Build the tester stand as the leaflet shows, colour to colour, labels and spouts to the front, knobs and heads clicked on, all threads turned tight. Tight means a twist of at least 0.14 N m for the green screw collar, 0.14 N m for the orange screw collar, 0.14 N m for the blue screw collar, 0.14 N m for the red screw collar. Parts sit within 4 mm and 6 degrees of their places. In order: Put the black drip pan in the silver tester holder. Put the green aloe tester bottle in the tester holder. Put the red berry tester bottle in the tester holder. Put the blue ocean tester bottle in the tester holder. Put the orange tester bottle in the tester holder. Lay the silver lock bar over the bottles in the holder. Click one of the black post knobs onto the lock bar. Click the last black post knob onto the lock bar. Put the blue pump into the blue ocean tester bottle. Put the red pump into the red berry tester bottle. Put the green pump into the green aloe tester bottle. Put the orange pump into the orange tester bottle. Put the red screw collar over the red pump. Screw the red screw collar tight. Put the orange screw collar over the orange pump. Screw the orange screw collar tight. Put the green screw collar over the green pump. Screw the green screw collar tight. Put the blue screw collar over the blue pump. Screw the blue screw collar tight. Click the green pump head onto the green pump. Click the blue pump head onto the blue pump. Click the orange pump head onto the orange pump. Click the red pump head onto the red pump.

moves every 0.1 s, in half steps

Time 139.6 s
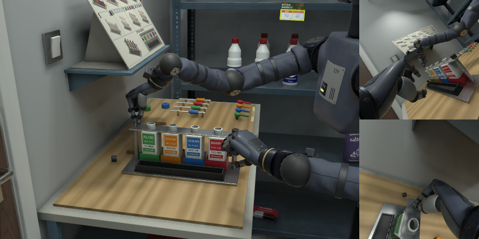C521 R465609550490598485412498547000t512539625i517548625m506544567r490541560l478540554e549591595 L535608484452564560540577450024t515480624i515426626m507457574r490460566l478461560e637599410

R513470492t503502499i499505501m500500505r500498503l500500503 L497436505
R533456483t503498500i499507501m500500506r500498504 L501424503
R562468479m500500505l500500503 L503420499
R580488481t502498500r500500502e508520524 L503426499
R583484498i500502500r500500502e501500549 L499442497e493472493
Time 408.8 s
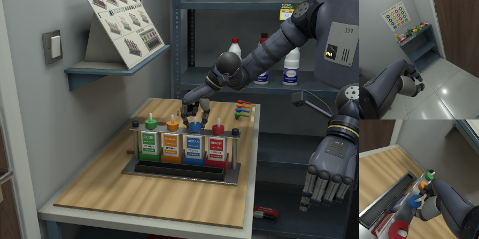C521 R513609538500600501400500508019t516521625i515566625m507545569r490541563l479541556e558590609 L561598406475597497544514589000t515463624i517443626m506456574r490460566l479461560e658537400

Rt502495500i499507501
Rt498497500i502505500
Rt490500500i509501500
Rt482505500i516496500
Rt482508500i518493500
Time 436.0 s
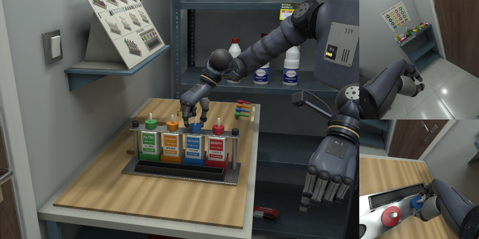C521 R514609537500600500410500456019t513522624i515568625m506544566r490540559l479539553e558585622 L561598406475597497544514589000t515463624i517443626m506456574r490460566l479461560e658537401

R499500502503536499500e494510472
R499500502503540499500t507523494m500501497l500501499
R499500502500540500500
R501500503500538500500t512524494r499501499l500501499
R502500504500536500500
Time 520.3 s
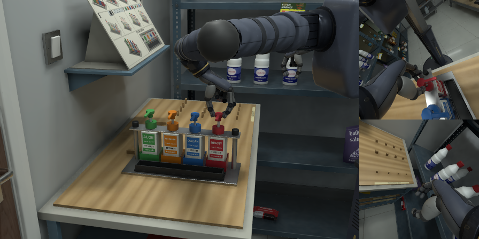C521 R623598657500600500439500579038t515520624i524573625m506573625r490540566l478539560e718537634 L532597533498600496400498502019t515471624i525437625m506438624r490457556l478458551e523531465

L501500498
L503500499
hold
L499498497
hold
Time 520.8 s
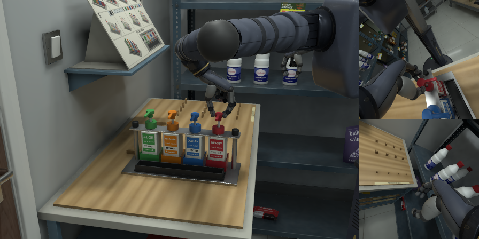C521 R623598657500600500439500579038t515520624i524573625m506573625r490540566l478539560e718537634 L533597532498600496400498502019t514472624i525438625m506438624r490457556l478458551e524531465

L498502499
L500506500
L500506500t503472489i497511496
L500506500
hold
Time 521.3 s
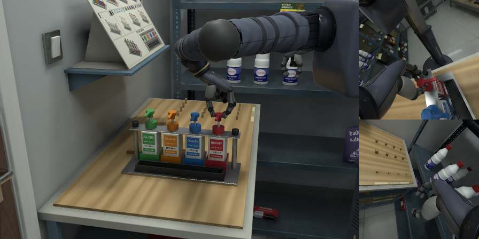C521 R623598657500600500439500579038t515520624i524573625m506573625r490540566l478539560e718537634 L533597532498600496400498502019t514472624i524438625m506438624r490457556l478458551e524531465

L498504499
L496502499
L496502502
L498500503
L498500503
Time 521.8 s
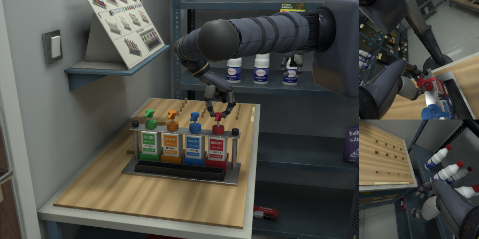C521 R623598657500600500439500579038t515520624i524573625m506573625r490540566l478539560e718537634 L532597533498600496400498502019t514471624i524437625m506438624r490457556l478458551e523531465

L499502502
L499504502
hold
L500506500
L500504500
L502502501
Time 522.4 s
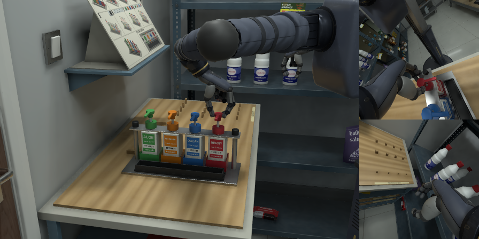C521 R623598657500600500439500579038t515520624i524573625m506573625r490540566l478539560e718537634 L532597533498600496400498502019t515471624i524437625m506438624r490457556l478458551e523531465

L499502502
hold
L499504502
L500506500
hold
Lt504472490i498512496m500515492
L503504502
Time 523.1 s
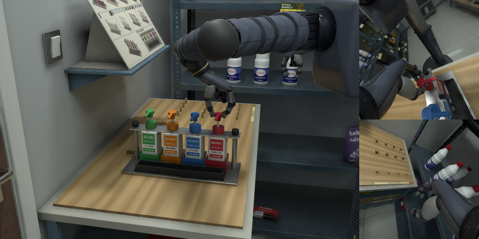C521 R623598657500600500439500579038t515520624i524573625m506573625r490540566l478539560e718537634 L532598533498600496400498502019t515471624i524437625m506438624r490457556l478458551e523531466

L503502502
L503502499
L504500498
L505500496
L504500498
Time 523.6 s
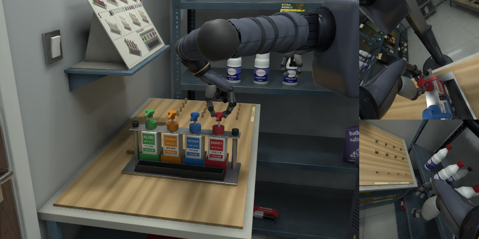C521 R623598657500600500439500579038t515520624i524573625m506573625r490540566l478539560e718537634 L533597533498600496400498502019t516472624i524437625m507439623r490457556l478458551e523531465

L502498497
L501500498
L501502498
L500504500
L500506500
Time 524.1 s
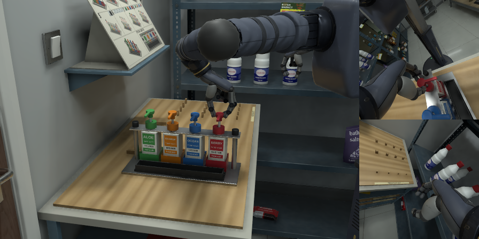C521 R623598657500600500439500579038t515520624i524573625m506573625r490540566l478539560e718537634 L533597533498600496400498502019t516472624i524437625m507439623r490457556l478458551e524530465

hold
L499504497
L498502496
L498502496
L498502496t501471489
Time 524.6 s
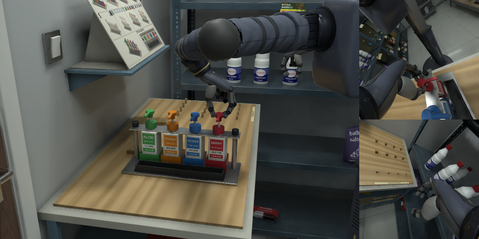C521 R623598657500600500439500579038t515520624i524573625m506573625r490540566l478539560e718537634 L533597532498600496400498502019t516472624i524437625m507439623r490457556l478458551e524530465

L498500496
hold
hold
L498504499
hold
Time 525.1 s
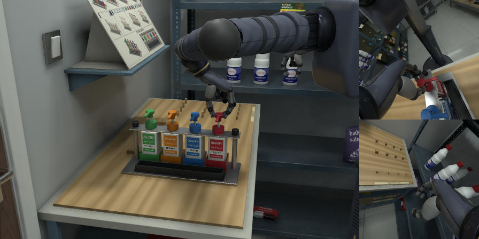C521 R623598657500600500439500579038t515520624i524573625m506573625r490540566l478539560e718537634 L533597532498600496400498502019t516472624i524437625m507439623r490457556l478458551e524530464

L500504500
hold
L497502501
L496500499
L496502499
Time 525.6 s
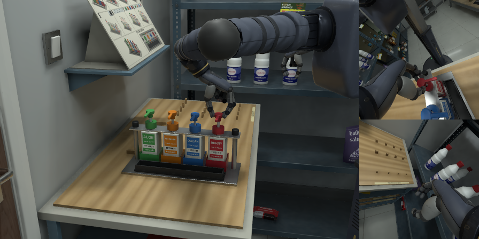C521 R623598657500600500439500579038t515520624i524573625m506573625r490540566l478539560e718537634 L532597532498600496400498502019t516472624i524437625m507439623r490457556l478458551e524530465

L497500501
L496498502
L499502502
L500504500
L500506500
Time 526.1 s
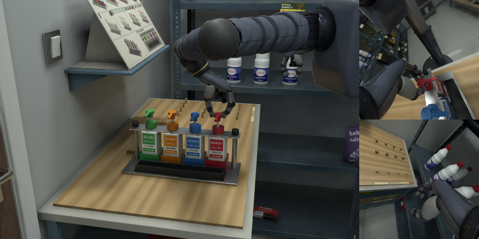C521 R623598657500600500439500579038t515520624i524573625m506573625r490540566l478539560e718537634 L532597532498600496400499502019t515472624i524437625m507439623r490457556l478458551e523530465

hold
L498506499
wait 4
L498506499
L498504499
L496502502
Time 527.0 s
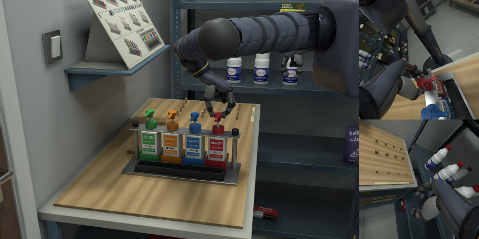C521 R623598657500600500439500579038t515520624i524573625m506573625r490540566l478539560e718537634 L532597532498600496400498502019t515472624i524437625m507439623r490457556l478458551e523530465

hold
L497504501
L500506500
L500508500
hold
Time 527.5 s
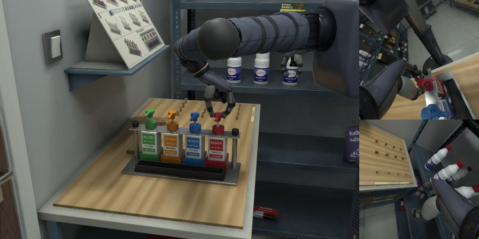C521 R623598657500600500439500579038t515520624i524573625m506573625r490540566l478539560e718537634 L532598532498600496400498502019t515472624i524437625m507439623r490457556l478458551e523530465

L496506502
L498504503
hold
hold
L498506499
hold
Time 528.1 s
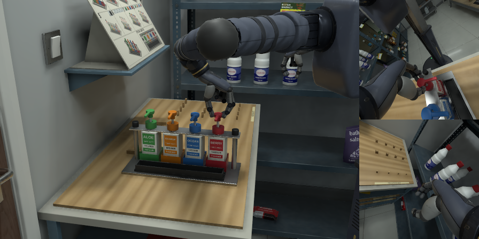C521 R623598657500600500439500579038t515520624i524573625m506573625r490540566l478539560e718537634 L532598533498600496400499502019t515472624i524437625m507439623r490457556l478458551e523530465

L499504502
L498502506
L498502506
L499502504
L503500502
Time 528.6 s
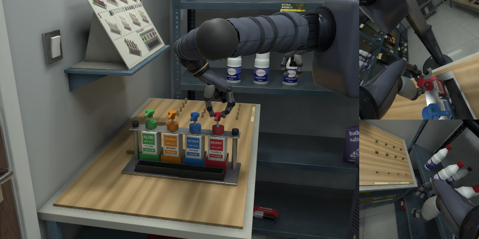C521 R623598657500600500439500579038t515520624i524573625m506573625r490540566l478539560e718537634 L532597533498600495400499502019t515472624i524437625m507439623r490457556l478458551e523530466

L505500503
hold
L503498499
L503500499
L503502499
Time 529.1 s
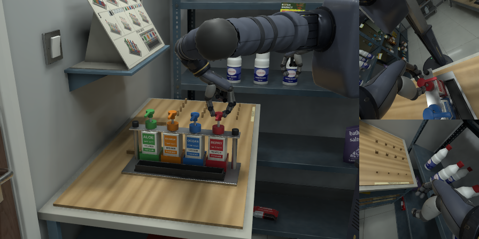C521 R623598657500600500439500579038t515520624i524573625m506573625r490540566l478539560e718537634 L533597533498600496400498502019t515472624i524437625m507439623r490457556l478458551e523530466

L500504500
R500500500 L500506500
hold
hold
L501504498
L504502498i499511496m498514493
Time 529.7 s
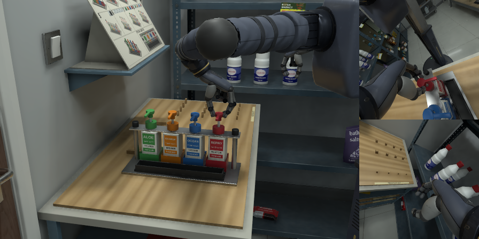C521 R623598657500600500439500579038t515520624i524573625m506573625r490540566l478539560e718537634 L533598533498600496400498502019t515472624i524438625m507439623r490457556l478458551e523530466

L503502499
L501500498
L504498498i498510497m500513494
hold
L503498499t501479493i498506498m501509496
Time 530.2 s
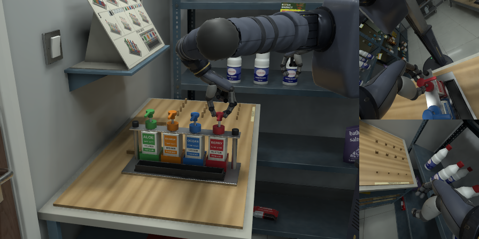C521 R623598657500600500439500579038t515520624i524573625m506573625r490540566l478539560e718537634 L533597533498600496400498502018t515471624i525438625m504439623r490457556l478458551e523530465

L502498497t501478493i498507498m501510496
L502500497t502475491i498509497m501512495
L503504499t502472490i498511497m500513494
L501506498i498511496m500514493
L501506498
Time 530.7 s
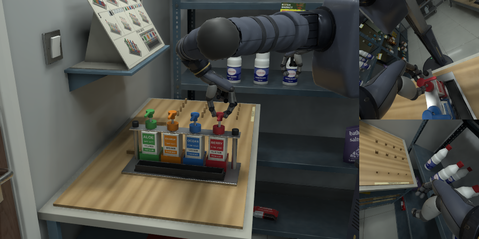C521 R623598657500600500439500579038t515520624i524573625m506573625r490540566l478539560e718536634 L533597532498600496400498502018t515471624i525438625m504439624r490457556l478458551e524530465

Lm501513494
L501504498
L499502497
L501502496
L499500494
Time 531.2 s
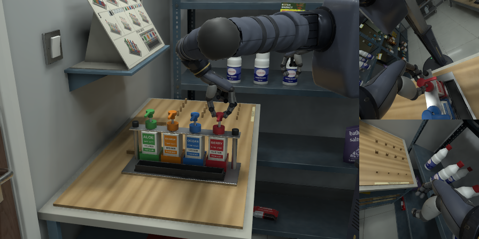C521 R623598657500600500439500579038t515520624i524573625m506573625r490540566l478539560e718537634 L533597532498600496400498502018t515472624i525438624m506439623r490457556l478458551e524530465

L498498496
L498500496
L498498496
hold
L499500497
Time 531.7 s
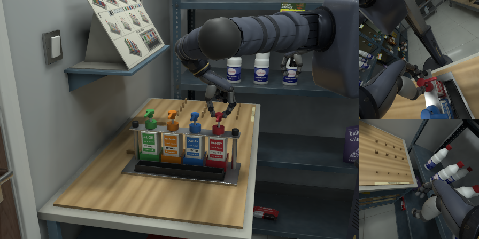C521 R623598657500600500439500579038t515520624i524573625m506573625r490540566l478539560e718537634 L533597531498600496400498502018t515471624i525438625m506438624r490457556l478458551e524530464

L501504498
L501506498
L500506500
L500506500
L498504499
L496502499
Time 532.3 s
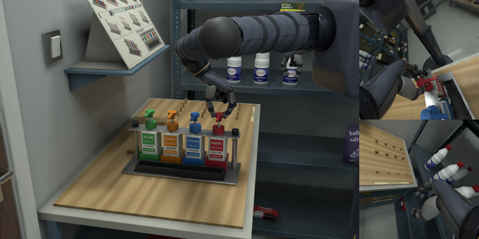C521 R623598657500600500439500579038t515520624i524573625m506573625r490540566l478539560e718537634 L533597532498600496400498502018t515471624i525438624m506438623r490457556l478458551e524529464

hold
L497500501
L496500502
L496502502
L498504499
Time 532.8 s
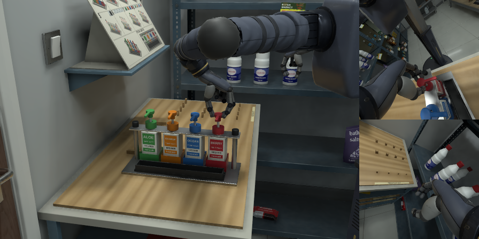C521 R623598657500600500439500579038t515520624i524573625m506573625r490540566l478539560e718537634 L532597532498600496400499502018t515471624i525438625m506438624r490457556l478458551e524530465

hold
L500504500
hold
L497502501
L496502499
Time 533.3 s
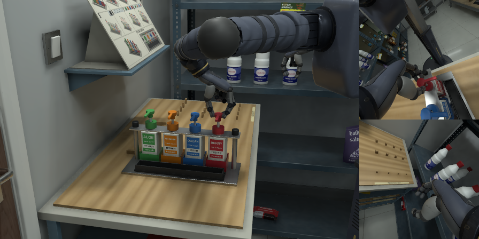C521 R623598657500600500439500579038t515520624i524573625m506573625r490540566l478539560e718537634 L532597532498600496400499502018t515471624i525438625m506438624r490457556l478458551e524530465

L497502501
L498500503t503473490i497512496m500514493
hold
L496502502
L497504501
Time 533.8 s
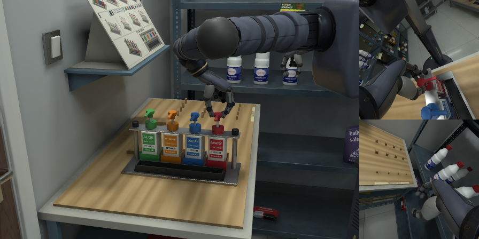C521 R623598657500600500439500579038t515520624i524573625m506573625r490540566l478539560e718537634 L531597532498600496400499502018t516471624i525438625m506438623r490457556l478458551e523530465

L500504500
L501504498
hold
L498504499
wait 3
L500504500
L500508500
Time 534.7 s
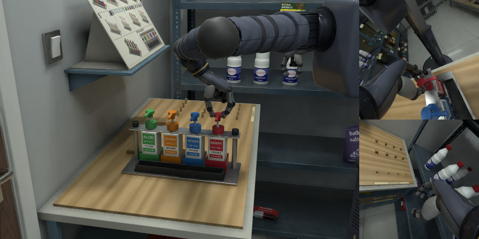C521 R623598657500600500439500579038t515520624i524573625m506573625r490540566l478539560e718537634 L532598532498600496400498502018t516471624i525438625m506438623r490457556l478458551e523530465

L500510500
hold
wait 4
L498514499500502500500
L498518499500506500500
L497520501
